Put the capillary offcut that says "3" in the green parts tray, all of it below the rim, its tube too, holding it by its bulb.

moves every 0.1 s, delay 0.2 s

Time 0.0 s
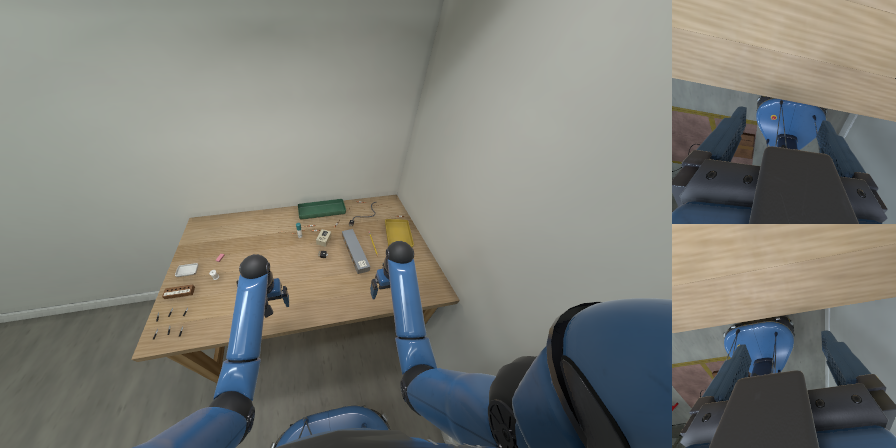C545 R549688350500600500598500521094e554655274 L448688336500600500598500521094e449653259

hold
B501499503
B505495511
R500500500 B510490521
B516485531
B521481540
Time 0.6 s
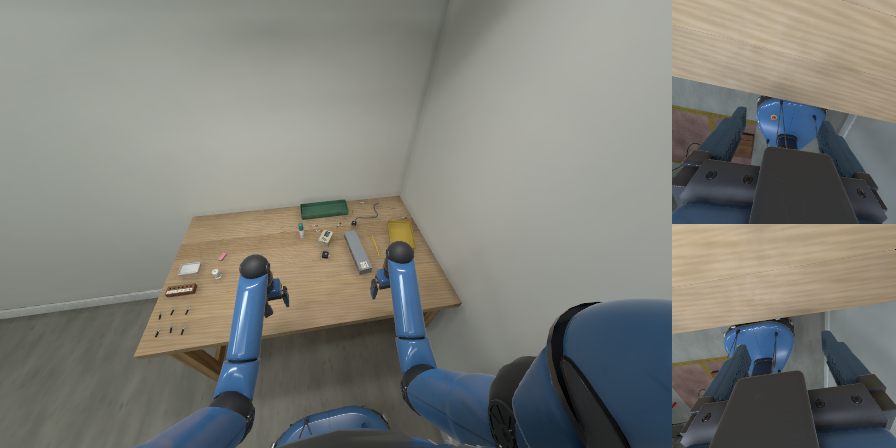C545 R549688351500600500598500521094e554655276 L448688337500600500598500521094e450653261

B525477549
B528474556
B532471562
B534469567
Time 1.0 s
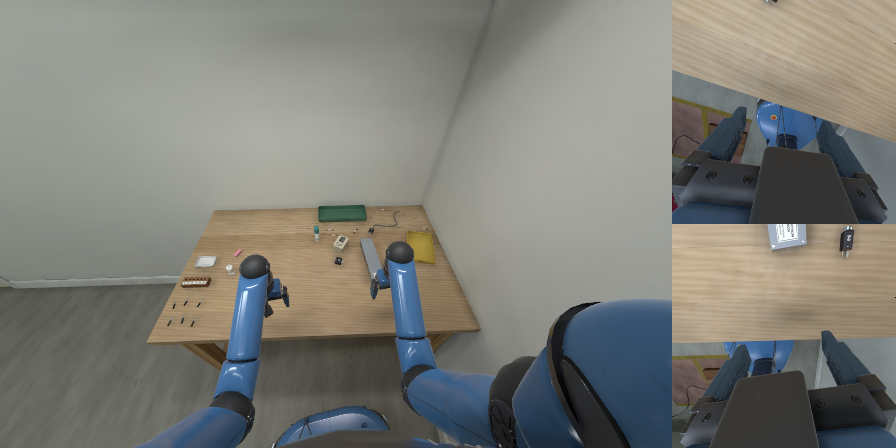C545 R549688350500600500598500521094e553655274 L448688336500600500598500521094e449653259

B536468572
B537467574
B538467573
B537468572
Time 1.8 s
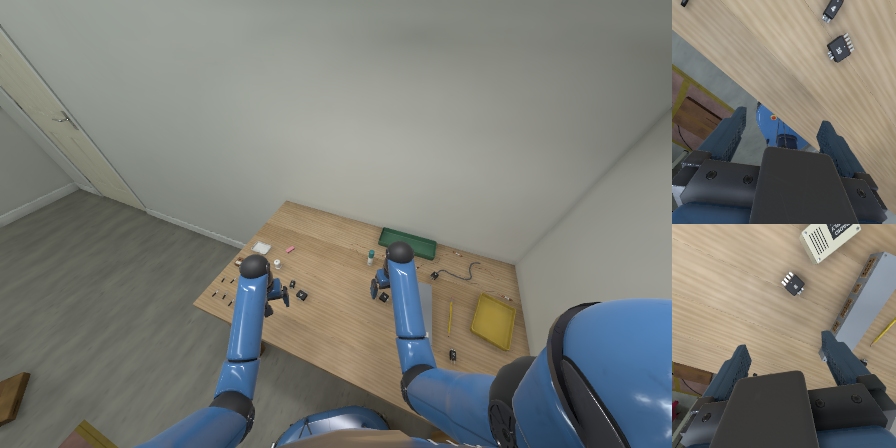C545 R549689350500600500598500521094e553655271 L448689336500600500598500521094e449653258

B523479545
B518482536
B513487527
B508492517
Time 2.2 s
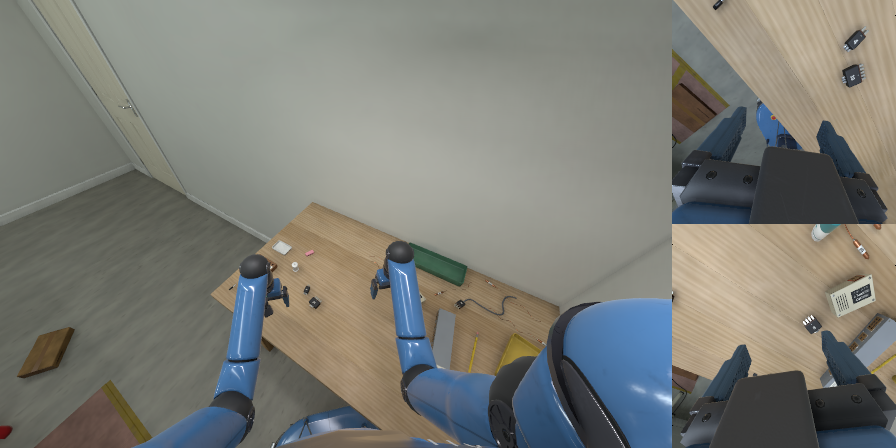C545 R549689350500600500598500521094e553655274 L448689336500600500598500521094e449652259

B503497507
hold
hold
hold
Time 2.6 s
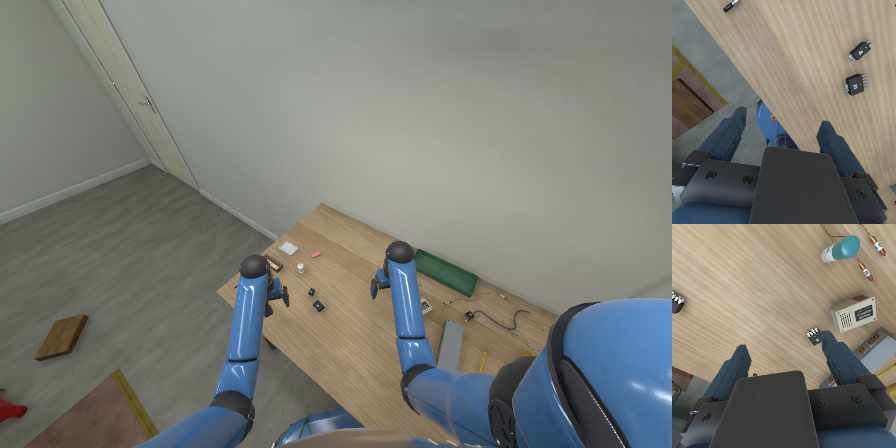C545 R549688350500600500598500521094e554655274 L448689336500600500598500521094e449653259

hold
hold
R511499507500495500484 L500495503502500500500
R522496513500490500469 L500489504504500500500
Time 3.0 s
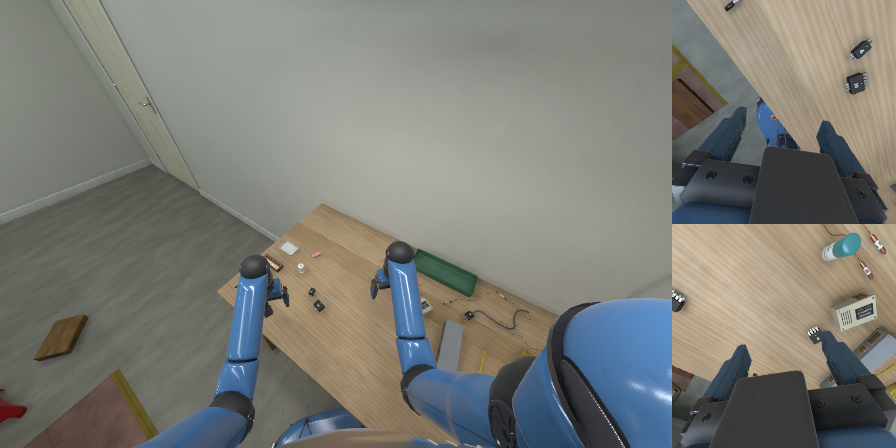C545 R549688350500600500597500523094e554655274 L448688336500600500598500521094e449653259

R530494516500487500500 L500486504505500500500
R535494518500485500460 L500487505505500500500
R537494520500484500472 L500487505505500500500
R537494520500484500471 L500487505504500500500
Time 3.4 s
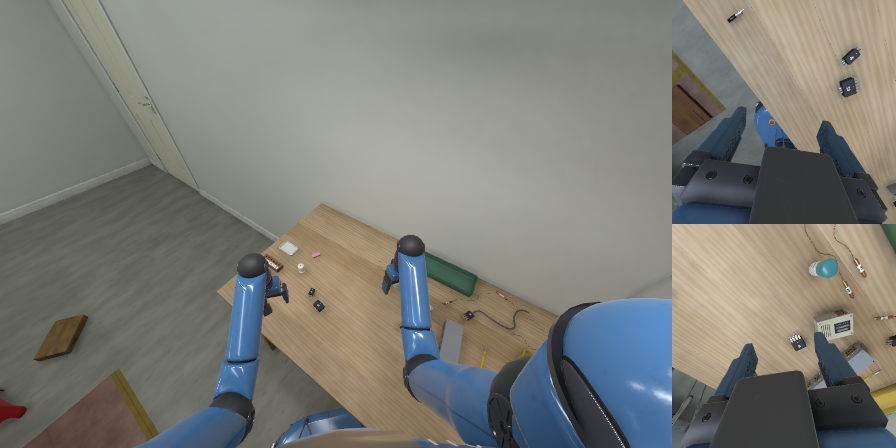C545 R561686357500600500592500540061e557653282 L448683338500600507598499521094e449653259

R537494519500484499500 L500487505504500500500
R537494519501484499500 L500486505505500500500
R537494518501484500500 L500487503505500500500
R536494517500485500500 L500487503505500500500
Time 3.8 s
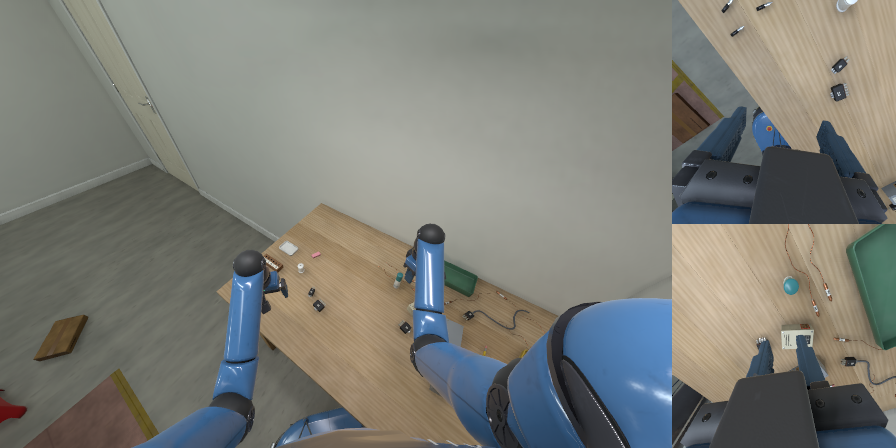C545 R578684366500600500579500561032e563649291 L448677340500599514598497521094e449653259

R531494514500487499500 L500487503505500500500
R523496511501490499500 L500488503504500500500
R512498506501495499500 L500492502
hold
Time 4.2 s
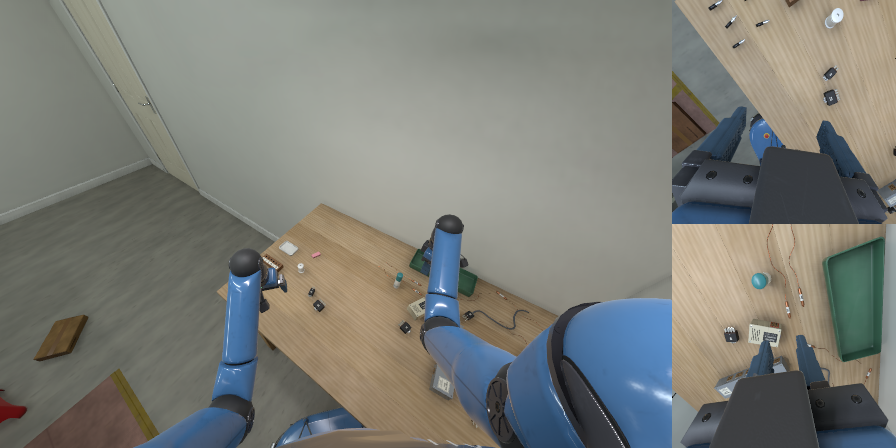C545 R592682373500600500564500576032e569644299 L447671342500598521598496521094e449653259

R500499500500500500500
hold
hold
hold
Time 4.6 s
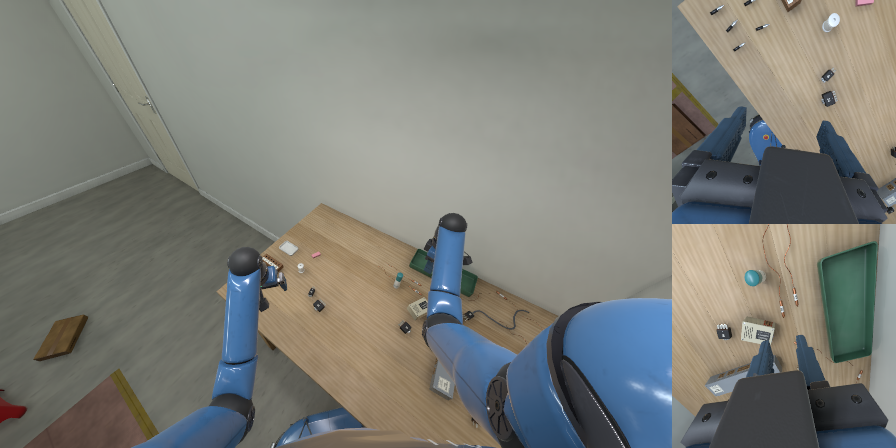C545 R592682374500600500564500577032e569643300 L448671342500598521598496521094e449652260

R500503500e500504500 L500504499e500504499
R500509500e500510500 L500510499e500510499
R500516500e500516500 L500515500e500516499
R500521500e500519499 L500520501e500519499
R500525500e499521499 L500525500e500521497
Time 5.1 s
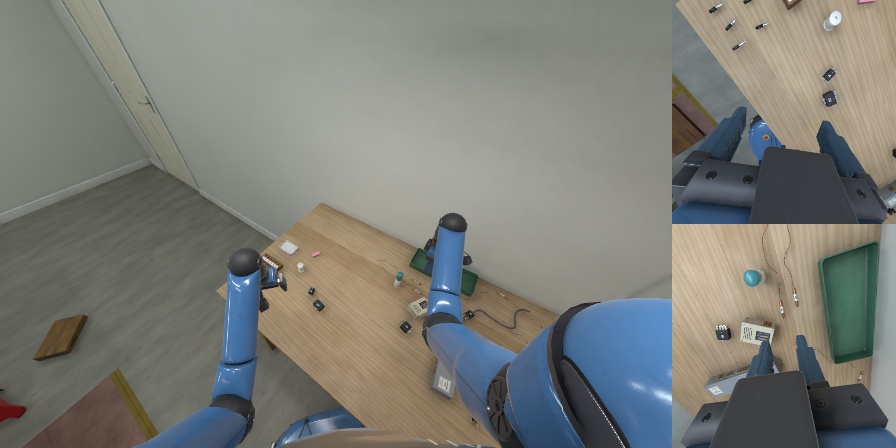C545 R592682374500600500564500577032e569643300 L448671342500598521598496521094e449653260

R500523500e499521499 L500523500e500521497
R500519499e500520500 L500520500e500520499
R500518499e500520500 L500518500e500520500
R500519500e500520500 L500519499e500520499
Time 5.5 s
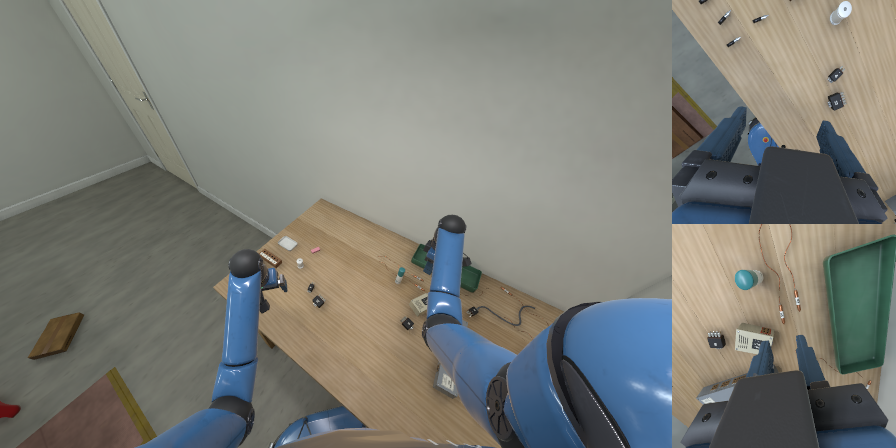C545 R592684374500600500564500577032e569645299 L448673342500598521598496521094e449654259

R500520500e500520500 L500519500e500520499
R500519500e500520500 L500519500e500520500
R500520500e500520500 L500520500e500520499
R500518500e500520500 L500519500e500520500
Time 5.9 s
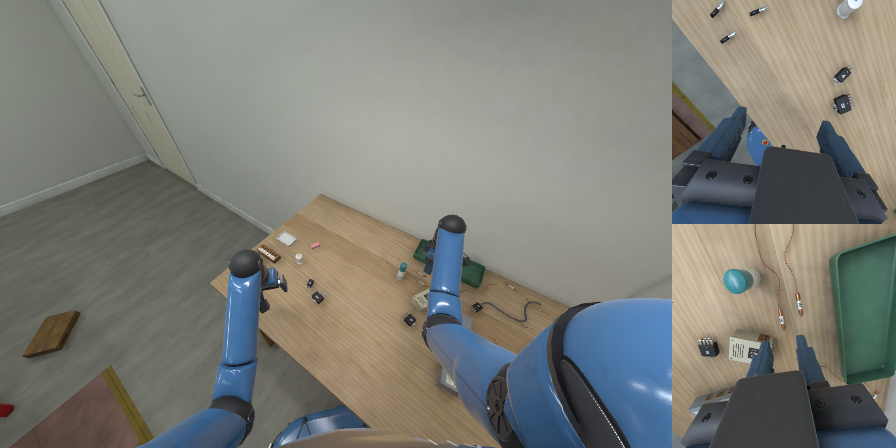C545 R592684374500600500564500577032e569645299 L448673342500598521598496521094e449654259

R500518500e500520500 L500519500e500520500
R500520500e500520500 L500519500e500520499
R500518500e500519500 L500517500e500520500
R500513500e500519501 L500513500e500519502
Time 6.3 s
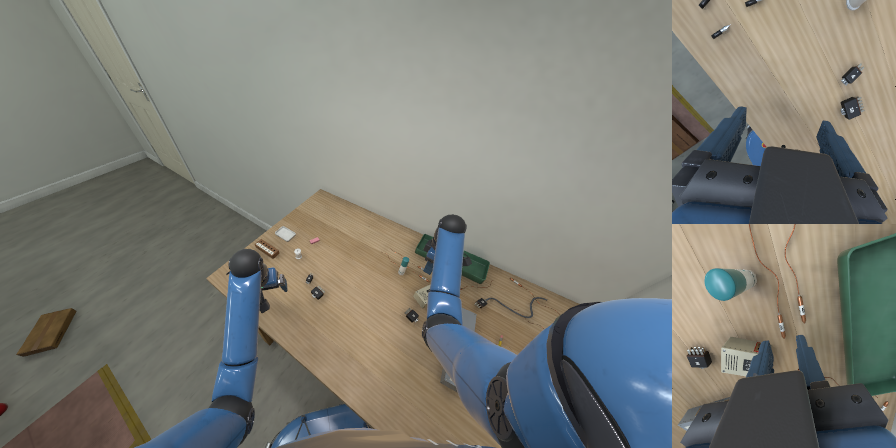C545 R592683374500600500564500577032e569645299 L448673342500598521598496521094e449654259

R500506500e500511501 L500506500e500511502
hold
hold
hold
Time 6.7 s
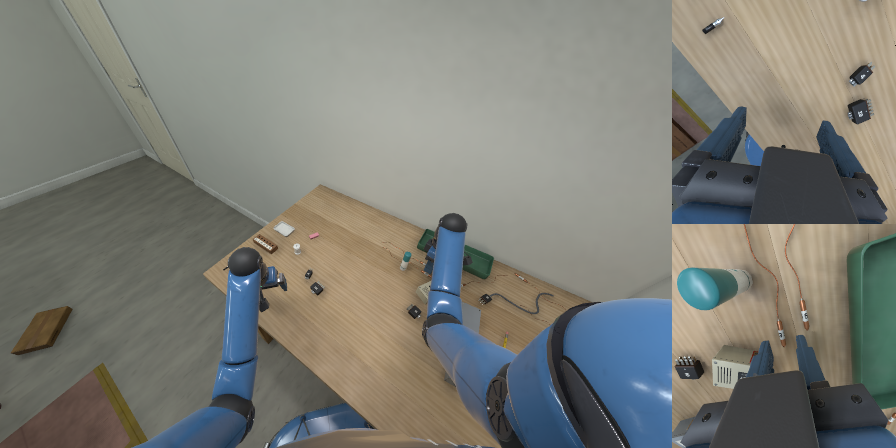C545 R592682374500600500564500577032e569643300 L448671342500598521598496521094e449652260

hold
R498512498
R497523498500500500488
R498523498
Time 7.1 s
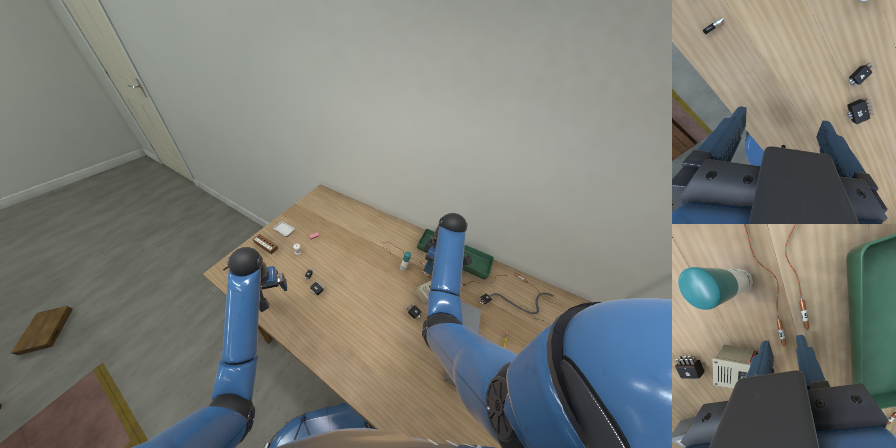C545 R592682374500600500564500577032e569644299 L448671342500598521598496521094e449652260

R499519499
R500511499
hold
hold
